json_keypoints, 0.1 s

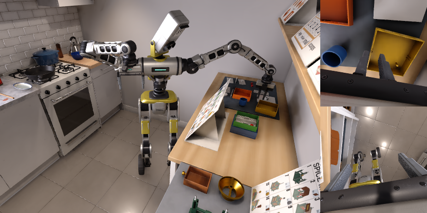R 364 -173 1185, 0 0 -100, 0 -100 0, 110. L 165 728 975, 1 0 -100, 61 79 0, 24. Base. Camera 1286 -83 1632, -84 6 -53, 7 100 0
{"right": {"points": [363.9, -173.5, 1305.0, 364.0, -108.2, 1185.1, 364.1, -238.2, 1184.9]}, "left": {"points": [164.0, 728.0, 1094.6, 178.3, 745.0, 974.7, 151.8, 710.3, 974.6]}, "base": [0.0, 0.0, 0.000]}

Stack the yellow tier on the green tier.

{"right": {"points": [364.4, -173.2, 1304.7, 364.4, -108.1, 1184.8, 364.5, -238.1, 1184.6]}, "left": {"points": [154.7, 733.9, 1085.6, 167.6, 752.0, 965.7, 142.3, 716.4, 965.6]}}
